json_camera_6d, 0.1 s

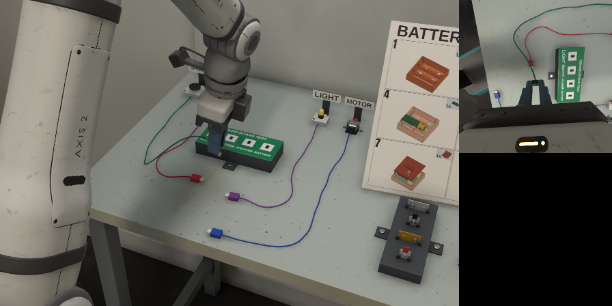R -23 -18 998, -12 72 68, 37 -61 71, 13. Camera 680, -1 -80 -60
{"arm": {"position": [-0.023, -0.018, 0.998], "rotation": [-0.923, -0.334, 0.193, 0.367, -0.606, 0.706], "gripper": 0.013}}

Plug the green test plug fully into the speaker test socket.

{"arm": {"position": [0.001, -0.037, 1.021], "rotation": [-0.852, -0.524, 0.028, 0.387, -0.593, 0.706], "gripper": 0.007}}
